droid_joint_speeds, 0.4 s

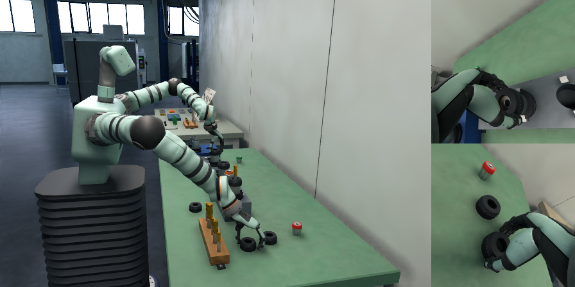R joints 88 86 -118 96 54 -40 107, 516 -493 17, 0 0 -100, 86 -51 0, 54, tips 13 8 105, 20 75 105, 5 73 105. L joints 110 49 -100 100 107 -87 131, 529 108 144, -22 -12 -97, -84 -48 25, 48, tips 13 -7 105, 20 -68 106, 5 -69 106. Torso joints 222. Camera 239 -1313 576, 19 95 -26, 98 -20 1

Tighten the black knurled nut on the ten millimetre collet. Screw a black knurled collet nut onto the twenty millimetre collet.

[0.00, 0.00, 0.00, -0.01, 0.01, 0.00, -0.01, 0.65, 0.005, 0.074, -0.019, -0.002, -0.033, -0.001, 0.000, -0.025, -0.007, -0.46, 0.26, 0.53, 0.03, -0.25, 0.56, -2.42, 0.64, 0.008, -0.102, -0.036, -0.005, 0.047, -0.013, 0.000, 0.049, -0.018, 0.000]
